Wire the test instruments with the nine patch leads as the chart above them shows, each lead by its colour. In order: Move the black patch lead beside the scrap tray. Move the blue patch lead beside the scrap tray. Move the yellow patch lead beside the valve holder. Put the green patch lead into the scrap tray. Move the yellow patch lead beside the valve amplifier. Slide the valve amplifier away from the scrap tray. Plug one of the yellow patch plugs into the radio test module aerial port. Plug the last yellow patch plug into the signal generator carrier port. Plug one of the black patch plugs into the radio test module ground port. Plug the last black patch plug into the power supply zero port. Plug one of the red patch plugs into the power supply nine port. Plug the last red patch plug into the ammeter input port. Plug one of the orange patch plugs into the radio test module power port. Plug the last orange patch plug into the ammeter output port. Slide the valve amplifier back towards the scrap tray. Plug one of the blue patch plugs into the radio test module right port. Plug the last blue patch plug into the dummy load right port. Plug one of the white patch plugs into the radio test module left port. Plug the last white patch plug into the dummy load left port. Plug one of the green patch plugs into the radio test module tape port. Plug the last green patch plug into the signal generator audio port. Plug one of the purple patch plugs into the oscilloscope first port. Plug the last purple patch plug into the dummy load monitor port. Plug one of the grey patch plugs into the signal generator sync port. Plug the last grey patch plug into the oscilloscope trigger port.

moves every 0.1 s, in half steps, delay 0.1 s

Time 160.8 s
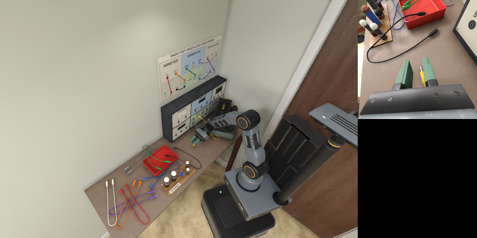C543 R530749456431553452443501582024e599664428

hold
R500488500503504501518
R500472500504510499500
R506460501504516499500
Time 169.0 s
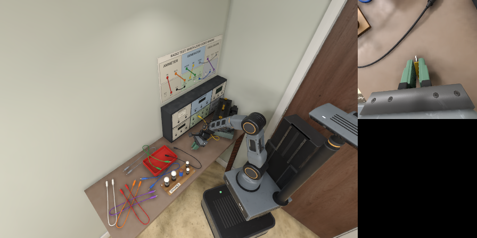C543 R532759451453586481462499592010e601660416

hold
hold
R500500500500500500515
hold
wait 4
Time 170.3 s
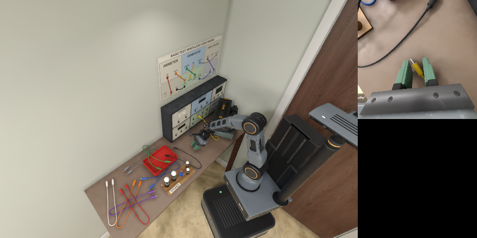C543 R532755451450584481462498592029e603659414

R500410500493500526500
R504430499488500539500
R506468501482502545500
R505520504480502539500
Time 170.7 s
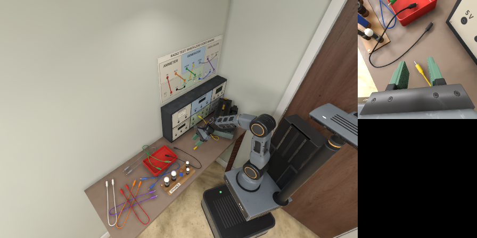C543 R532742451433571476463496593042e609657410

R505556504483500528500
R501562502488496515500
R500546500493496507500
R502524499
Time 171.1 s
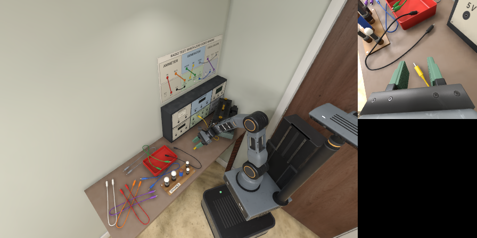C543 R533752452422554469462499593042e603661421

hold
hold
hold
R499500498500490500483
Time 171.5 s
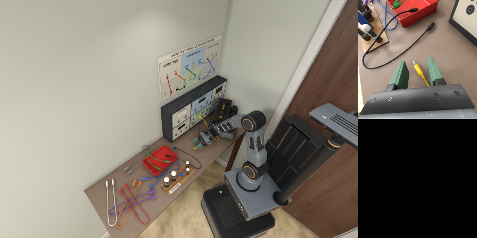C543 R533753452422554468462500593042e603661422

R499500498499478498500
R500502500499470498500
R502504499500464500500
R502504499500462500500
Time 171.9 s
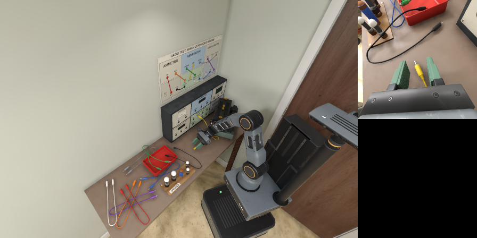C543 R533753452429554456447500585034e601663425

R502504499499464498500
R502502499499468498500
R500502500500476500500
R500500500500488500500
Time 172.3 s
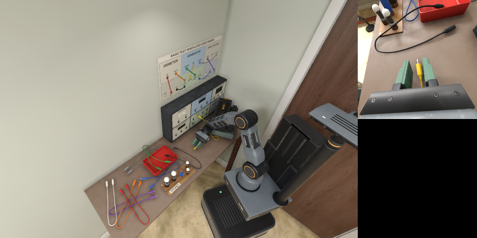C543 R533754451443554438427501568025e596668432

R499500503500496500500
hold
hold
hold
R501504502
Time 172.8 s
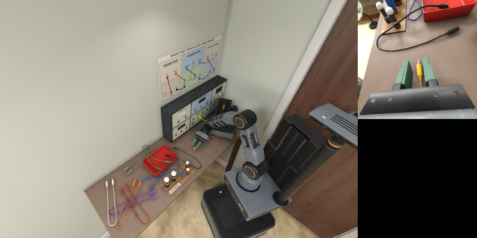C543 R533754451444554437425501567025e596668432

R501510502
R501514502
R501514502
R501514502
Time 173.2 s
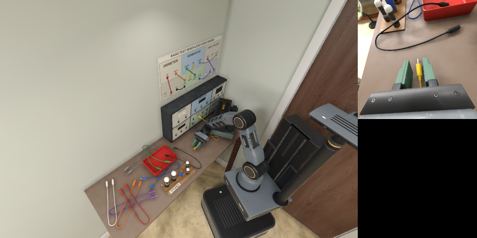C543 R533756451445555437425501566025e595669433

R501514502
R502514503
R502512503
R501500502500500500500
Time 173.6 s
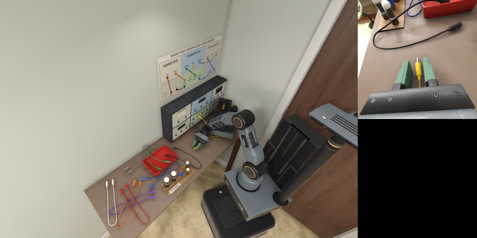C543 R533758451444554437425500566025e594669434

hold
hold
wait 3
R502500503502502499475
hold
